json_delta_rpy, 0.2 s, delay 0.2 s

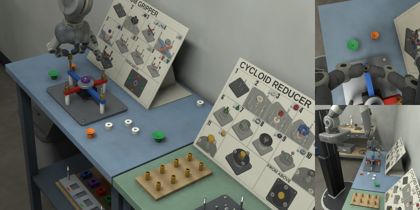R 398 254 130, -3 48 -88, 100 9 2, 7, tips 0 -18 158, 30 95 176, 0 12 160, -30 94 176. Camera 224 -1316 962, 25 80 -55, 96 -27 5

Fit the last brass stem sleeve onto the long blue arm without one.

{"arm": {"rotation": {"roll": 1.0, "pitch": 0.2, "yaw": 0.7}, "grip": 0.00}}
